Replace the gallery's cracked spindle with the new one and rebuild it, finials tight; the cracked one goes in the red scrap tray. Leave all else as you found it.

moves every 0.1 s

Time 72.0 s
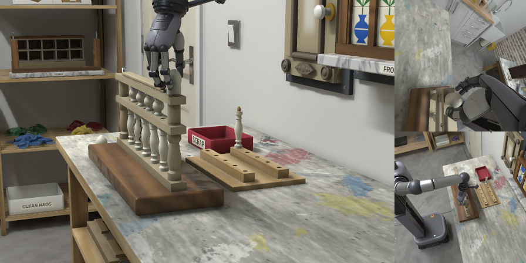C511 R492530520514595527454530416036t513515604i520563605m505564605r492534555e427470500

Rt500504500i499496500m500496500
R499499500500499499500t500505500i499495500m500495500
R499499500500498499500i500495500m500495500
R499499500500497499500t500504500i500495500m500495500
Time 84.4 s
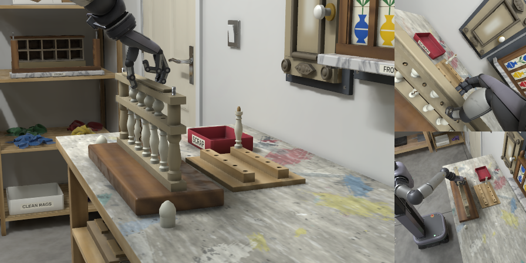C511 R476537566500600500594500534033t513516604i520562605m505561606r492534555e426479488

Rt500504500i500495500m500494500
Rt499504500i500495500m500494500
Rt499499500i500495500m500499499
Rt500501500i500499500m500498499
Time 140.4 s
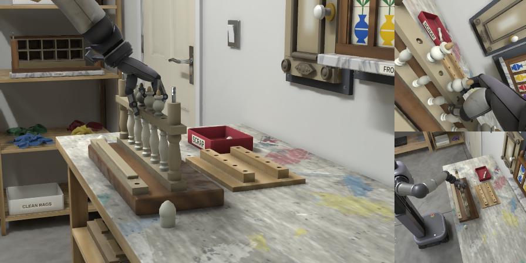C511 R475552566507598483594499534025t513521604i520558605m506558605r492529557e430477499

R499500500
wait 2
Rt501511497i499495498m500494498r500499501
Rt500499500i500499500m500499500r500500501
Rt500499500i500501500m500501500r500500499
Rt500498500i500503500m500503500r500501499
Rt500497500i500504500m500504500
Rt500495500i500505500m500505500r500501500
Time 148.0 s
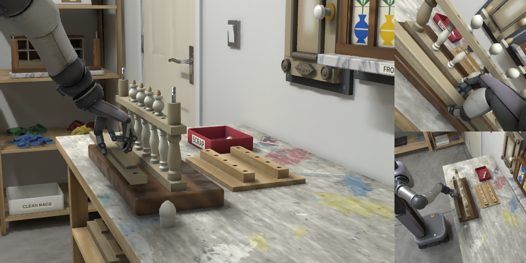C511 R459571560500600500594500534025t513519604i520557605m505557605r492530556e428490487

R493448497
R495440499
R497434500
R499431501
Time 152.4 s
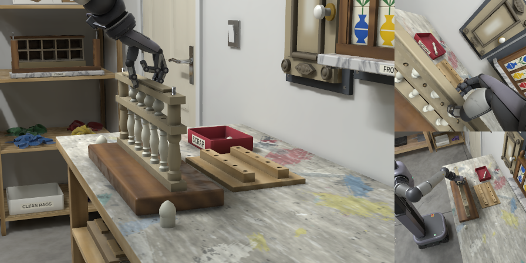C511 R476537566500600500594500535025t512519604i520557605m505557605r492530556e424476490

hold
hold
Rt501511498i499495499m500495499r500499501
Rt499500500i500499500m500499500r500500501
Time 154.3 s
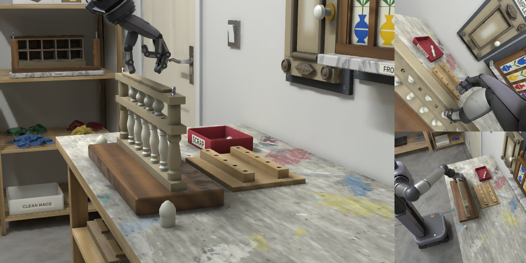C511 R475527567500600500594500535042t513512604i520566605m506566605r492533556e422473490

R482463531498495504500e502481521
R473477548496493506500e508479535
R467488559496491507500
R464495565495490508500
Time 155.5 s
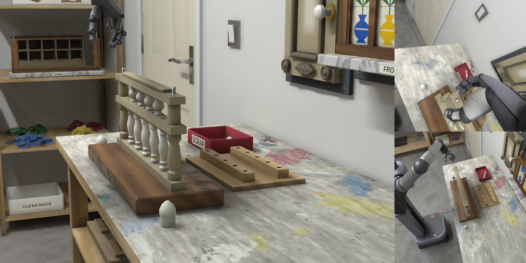C511 R444518619480597484577526558042t513512604i520566605m506566605r492533556e427462537

R477543542498494505500e503521545
R487559526499496503500e507524531
R495568513e509526522
R500572505e510527517
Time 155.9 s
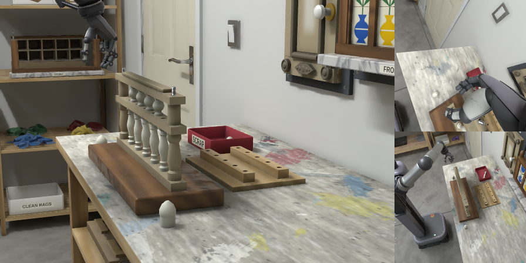C511 R439534630477595480573531561042t513512604i520566605m506566605r492533556e428469550

R502574502e510530515
R502575501e509531516
R502575501e508534518
R502562501e506530516
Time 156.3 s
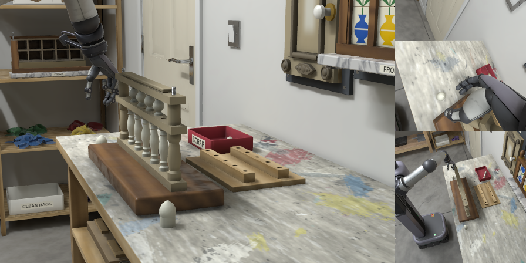C511 R440558630476595480572531562042t513512604i520566605m506566605r492533556e431479555

R501540500
hold
hold
R499501500
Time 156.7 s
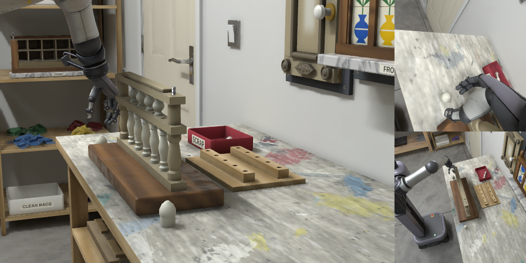C511 R440568630476595480572531562042t513512604i520566605m506566605r492533556e432484557

hold
hold
R500511500t500504500i500498500m500498500r499501499
R501522500t500511499i499495500m500495499r499501498
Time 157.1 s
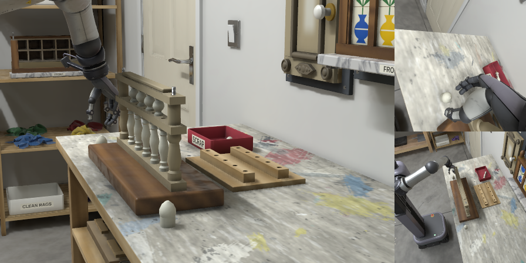C511 R440570630477595480572531562039t513514604i520565605m506565605r492534555e432484557

R501531501t500505500i500498500m500497500r500501500
R501533501t500498500i500501500m500501500r500500501
R501529501
R500524500i500501500e501517506
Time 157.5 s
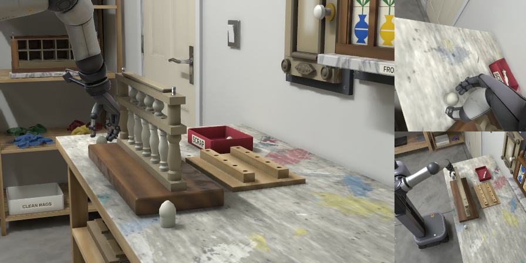C511 R441580631476595480572531562037t513515604i520565605m506565605r491534556e432489560

R499515500
R499508499
hold
hold
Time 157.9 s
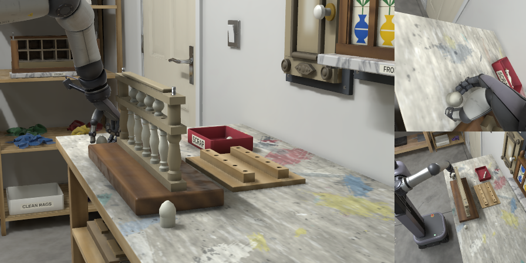C511 R441583630477595480572531562039t513514604i520565605m506565605r491534556e432492561

hold
hold
hold
R500499500
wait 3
R500500500t500504500i500496500m500496500
Rt500505500i500495500m500495500
Rt500505500i500495500m500495500
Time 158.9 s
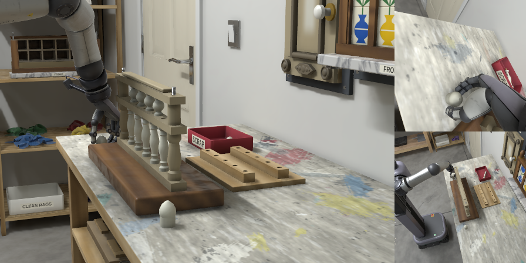C511 R441583630477595480572531562033t513517604i520562605m506562605r491534556e432492561

Rt500504500i500495500m500495500
Rt500504500i500495500m500495500
Rt500504500i500495500m500495500
Rt500499500i500500499m500495500
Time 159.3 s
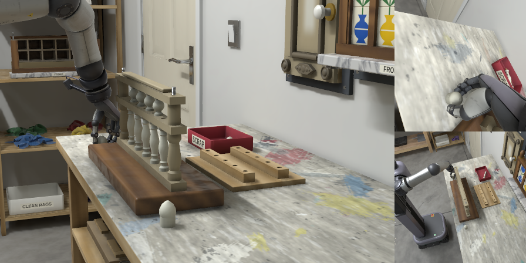C511 R441583630477595480572531562025t513520605i520557606m506557606r491534556e432492561

Rt500503499i500498499m500499499
Rt501509498i499496499m499498498r500500498
Rt501513497i499495499m499497498
Rt501509498r500500497
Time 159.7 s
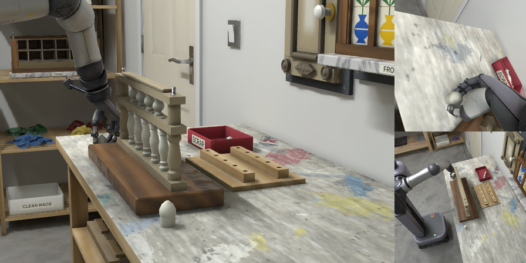C511 R441583630477595480572531562023t513521604i520557605m505556605r491534554e432492561

hold
R500498500t500508498r500500498
R500490500t500509498r500500498
R499479501499498500500i500494499r500500498
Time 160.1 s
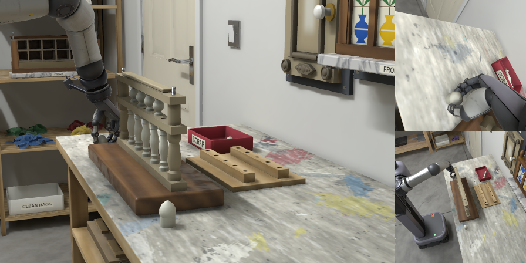C511 R441582630477595480572531562022t512521604i520557605m505556605r491534552e432492561

R498465501500487500500t501509498m500496499r500500498
R498453501500474500500i499494499r500500498e505482480
R498445501500461500500t501509498r500501498e508486475
R498441501500453500500t501510498r500501498e509491474
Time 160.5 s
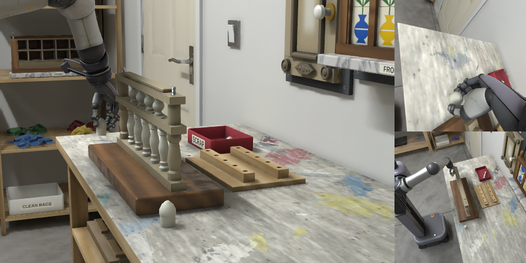C511 R441570631481595475557531576022t512521604i520556605m505555605r491534549e433487556

R497439501500449500500i499494498e508495477
R497438501500447500500t502511497i499493498m500495498r500501499e506498482
R497438500500446500500r500501499e504500489
R497438500500445500500e501500496
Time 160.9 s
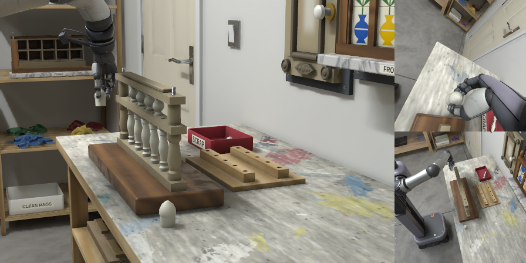C511 R441551631497595469509531595021t513522604i520556605m505555605r491536547e435485550

R497438499500445500500e498498503
R497439499500445500500e495496510
R498444497500445500500e493496515
R501450493500446500500
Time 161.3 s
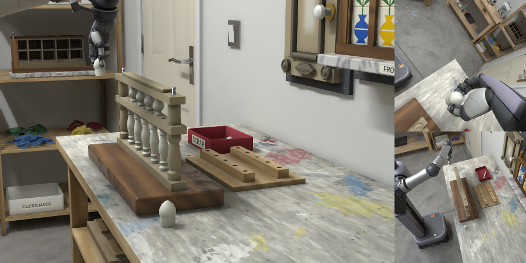C511 R441531630515595473454531583021t513522604i520556605m505555605r491536547e434485552

R505461488500446500500
R510470483500446500500
R514481478500445500500
R518489474500445500500e499504505
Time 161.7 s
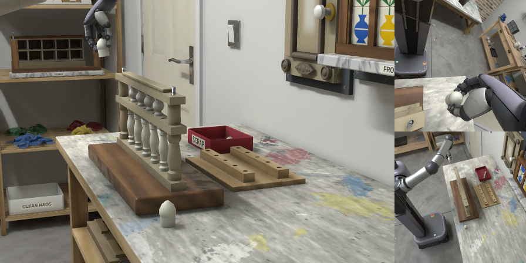C511 R444521627527595484419531550021t513522604i520556605m505555605r491536547e432483556

R521495471500446500500t500511498m501496499
R523498470500446500500e501499498
R523499469500446500500e499489495
R522499471500449500500e496482494
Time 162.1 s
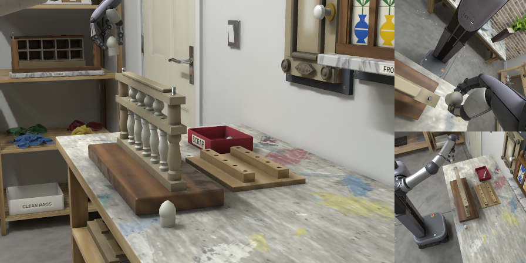C511 R452520618531595504406531489022t512522604i520556605m506556605r491536547e433483555

R515499478500462500500e497484495
Re498490497
R503499495
hold
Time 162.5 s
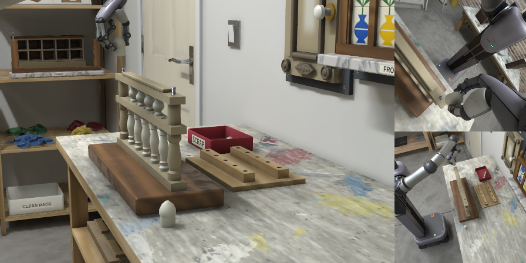C511 R456520613528595514414531459022t512522604i520556605m506556605r491536547e432480554

hold
hold
R502507499497500503500
R506514497495500506500t502511497i499493498e496508515
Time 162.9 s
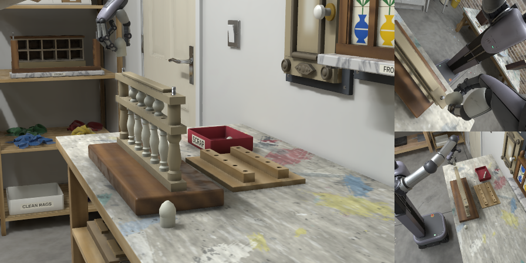C511 R456520612527595513414530459022t512522604i520556605m506556605r491536547e432480554

R507518498494500508500
R505515500495500507500
R502509501
R500504500498500502500
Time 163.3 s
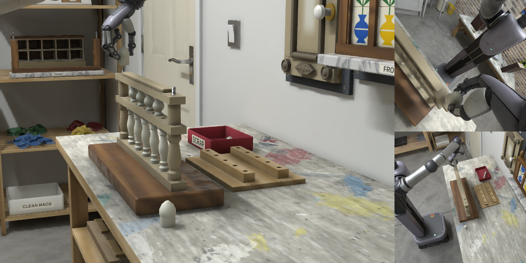C511 R458525612519598508412521457021t512522604i520556605m506556605r491536547e430484560

hold
hold
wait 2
R498501501
R498502501
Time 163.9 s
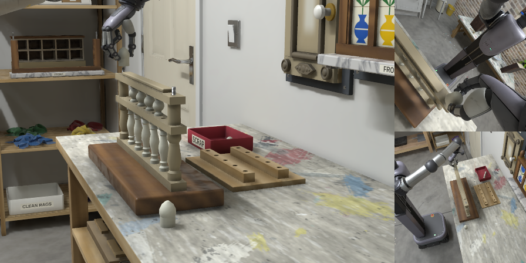C511 R458526612519598507412520457021t512522604i520556605m506556605r491536547e430484561

R498503501
R498503501
R498504500
R499504500
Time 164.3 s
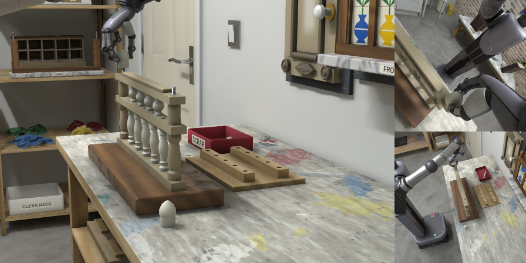C511 R458527612519598507412520457021t512522604i520556605m506556605r491536547e430485560

hold
R499501500
hold
hold
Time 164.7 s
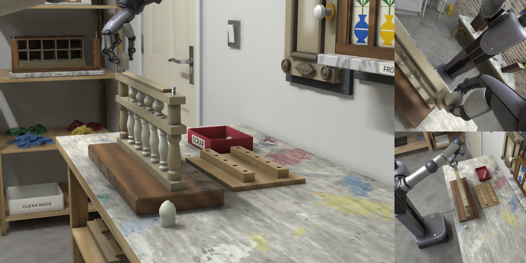C511 R458528612519598507412520457021t513522604i520556605m506556605r491536547e430485560

hold
R498502500504500495500t503513497i498491498
R498504499507501491500t503515496i498490497m499494498
R497505498507501491500
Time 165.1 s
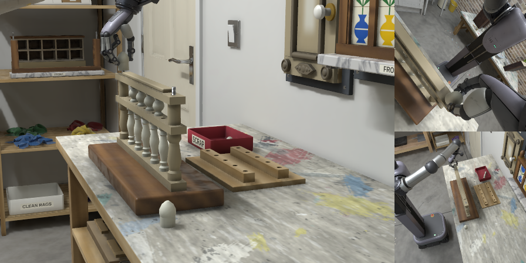C511 R458529612524596511413526458021t514522604i520556605m505555605r491536547e432483557

R498506498505503494500
R499505500502507497500
R499503501500512499500
R499501502500522500500
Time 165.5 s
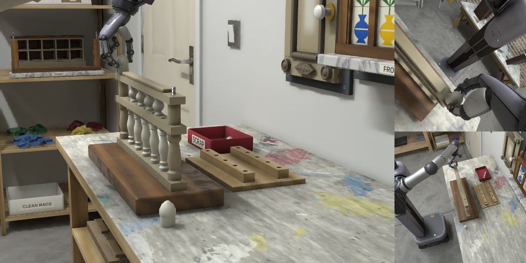C511 R458530612529595511411531466021t514522604i520556605m505555605r491536547e433481552

R499501502500534500500
R500501503500551500500
R500501504500565500500e505495480
R501501504500574500500t500515496m501495499
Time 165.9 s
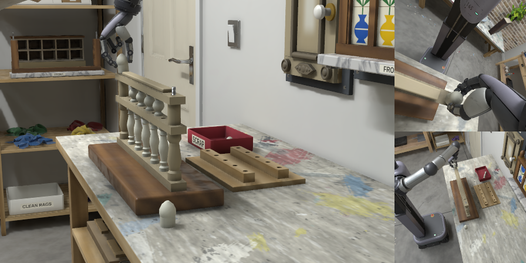C511 R458530612531595494407531517021t514522604i520556605m505555605r491536547e434480549

R502501504500579500500
R502501503500580501500
R503501502500581501500
R503501501501581501500e489471480
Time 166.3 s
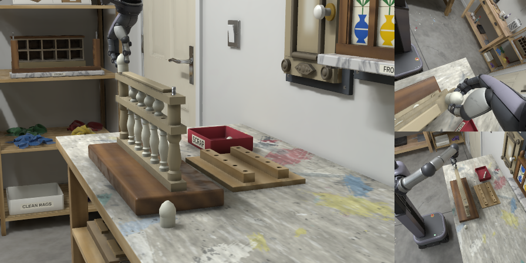C511 R458530612516595473452532582021t512522604i520556605m506555605r491536547e434474541

R503501500501581500500
R503501499501581500500
R503501499500581500500
R502501498500581500500e464462518
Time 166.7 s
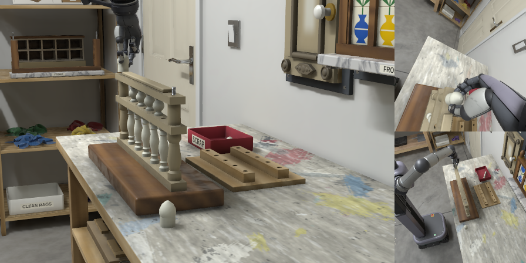C511 R458530612489595471532531589021t511522604i520555605m506556605r491536547e427463539

R502501497500581500500t504515496m500494498
R501501496500581500500
R501500496500581499500
R500500495500581499500
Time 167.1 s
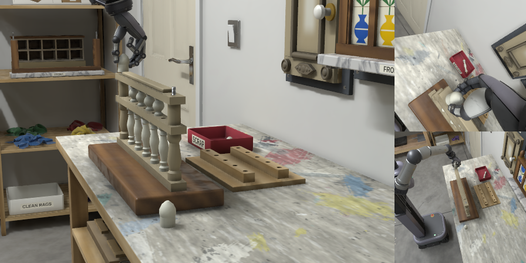C511 R459530612470595489589532533021t512522604i520555605m506556605r491536547e414453548

R499500495499581499500e467496542
R498500496500581499500e483505532
R497500497500581500500e500512521
R497500497500581500500e509516516
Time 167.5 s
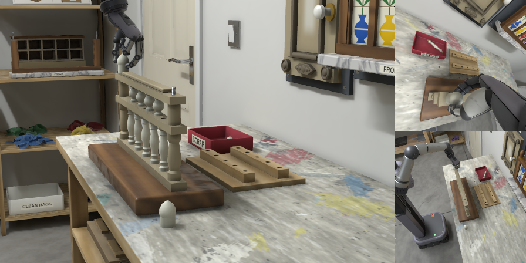C511 R459530611473595516582531453022t512521604i520555605m506556605r491536547e406453559

R496500498499581500500e515520513
R496499499499581500500e519522512
R495499499499577500500t505516495e517522511
R496499500500557501500e511516509
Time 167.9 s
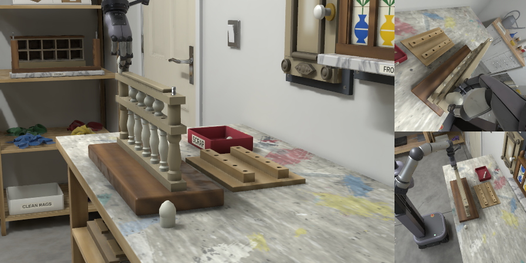C511 R458530611495595530518531407022t512521604i520555605m506556605r491536547e411459563

R497499500500533501500e506510506
hold
R499499500500505500500
hold
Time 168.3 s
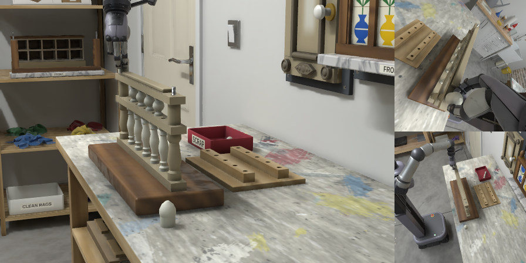C511 R458530611500595530500530405022t513521604i520555605m506556605r491536547e412461564

hold
hold
R500498500501498500500t503512497i499493498m500495498
R500498500501494500500t501504499i500498499m500498499
R500498500501485500500t500499500i500501500m500501500
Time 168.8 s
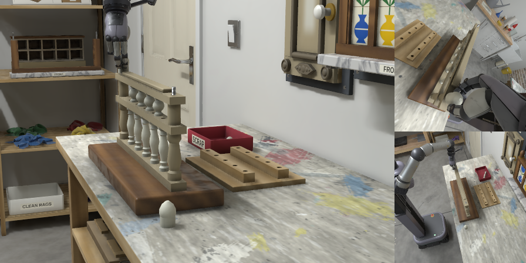C511 R458530611500595531501531405023t513520604i520555605m506556605r491536547e412461564

R501498500500472500500t500498500i500502500m500502500
R502499501500454500500t500497500i500503500m500504500
R502500501500437500500t500496500i500504500m500505500e502486479
R502499502500426500500t500496500i500505501m500506500r500499504
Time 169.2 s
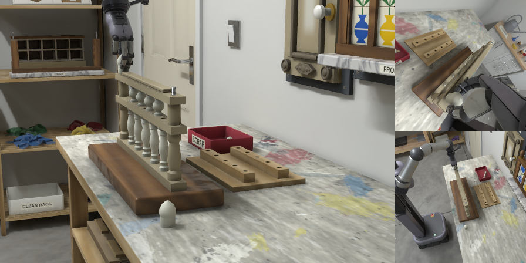C511 R458530611487595528540531414030t513517604i520559605m506560606r491536547e412458561

R501499502500421500500r500498505
R501499503500419500500t500499500i500503500r500498506e515493464
R500499504500418500500r500499504
R499499504500418500500r500500503
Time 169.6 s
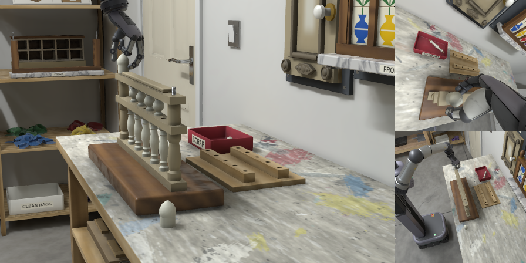C511 R458530612470595508591531475036t513515604i520563605m506564606r491534553e416455550

R499499504500418499500e529514460
R498499504501418499500e532522462
R498499503501418499500r500500501e534530466
R498499502501418500500
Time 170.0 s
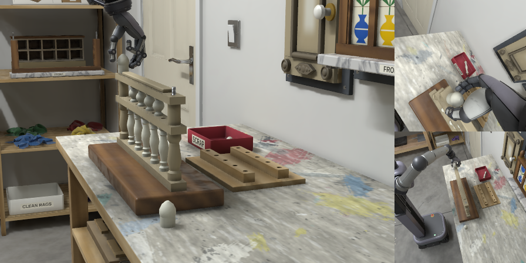C511 R458530612474595482577531556037t513515604i520564605m506564606r491534555e425461539

R497499502500418500500
R497500501500418500500
R496500501501418499500e522539500
R496500500501418500500e517537508
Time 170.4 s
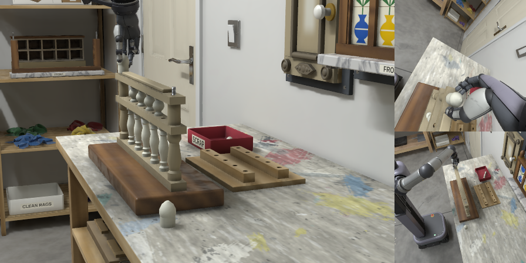C511 R458530612498595468505532595037t513515604i520564605m506564606r491534556e434472535

R496499499501418500500e513534516
R496499498501418500500
R496499498501417500500
R496500498500417500500
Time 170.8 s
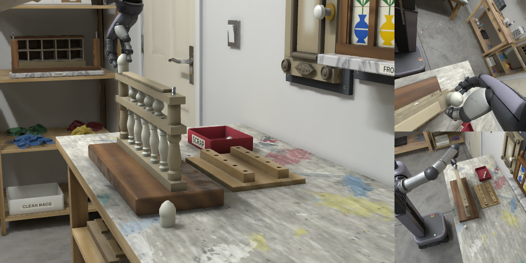C511 R458529612523595479429531564037t513515604i520564605m506564606r491534556e437482541

R496500498500417500500
R497500497500418500500e495509528
R498499497500422501500
R499499498500443501500
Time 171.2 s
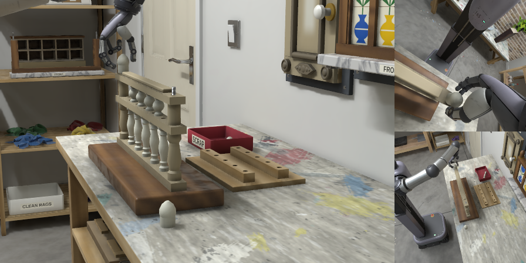C511 R458530611531595505406531485037t513515604i520564605m506564606r491534556e435485549

R499499499500467500500
R499499500500486500500
hold
hold
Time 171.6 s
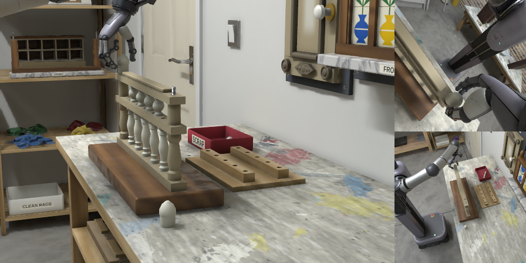C511 R458530611528595514414531459037t513515604i520564605m506564606r491534556e435485552

hold
Rt500504500i500496500m500495500
R498499500500501500500t500505500m500494500
R498499499500502500500t500505500i500496500m500494500
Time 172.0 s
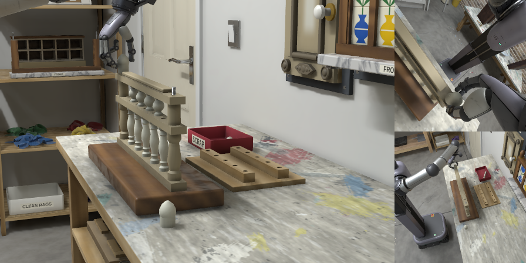C511 R458530611527595513414531459029t513518604i520560605m506559606r491534556e434485552

R499499499500503500500t500504500i500496500m500494500
R499500500500504499500t500499500i500496500m500494500
R499500500500505499500i500496500m500494500
R499499500500508500500i500496500m500499499
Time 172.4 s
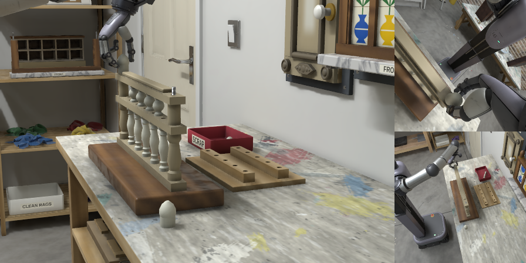C511 R457530611529595512413531463026t512517605i520556605m506555606r491534556e435485551

R499499501500513500500i500496500
R500499501500523500500t500502500i499500500m500497499
R499499502500534500500t501509498i499498499m499493498r500500499e503500491
R499499503500550500500t501514497i499495498m499490497r500500497
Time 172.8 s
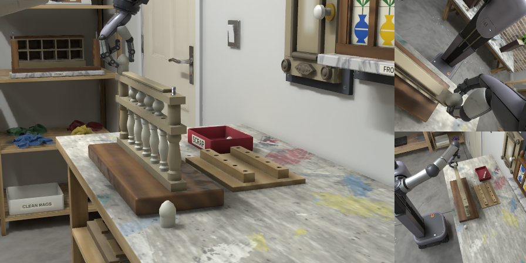C511 R458530611531595504406531487024t513519604i520555605m505555606r491534555e435484550

R500500504500564500500t501518496i499492498m499488496
R500500504500573500500t501516496e505493475
R501500504500577500500r500500498e503490470
R502500503500579500500r500500498e501486471
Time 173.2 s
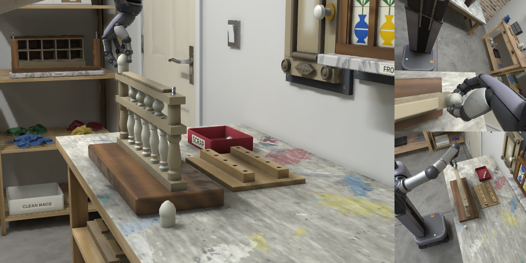C511 R457530612525595481423531556022t513520604i520554605m505555606r491534552e437483543

R503500502500580500500r500500498
R504500501500580500500
R504500500501580500500m500488495r500500498e490471481
R504500499501580500500e485467488
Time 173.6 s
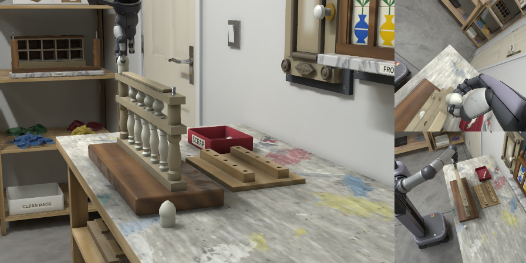C511 R458530612502595469493531595022t512520604i520554605m506555606r491534550e435475536

R503500498500580500500e481464497
R503500497500580500500m499488495r500501498
R502500496500580500500
R501500495499580499500e469466524
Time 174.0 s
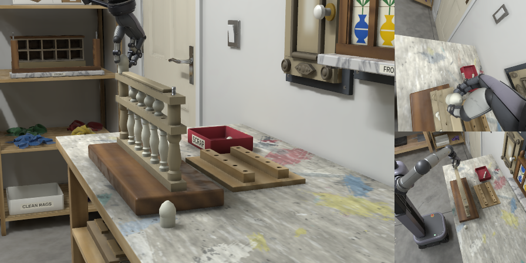C511 R458530612477595479568531567022t512520604i520554605m506555606r491535548e428464536

R500500495499580499500e468472530
R499500494499580499500r500501499e469479534
R498500494499580499500e471485537
R497500494499580500500e475492539
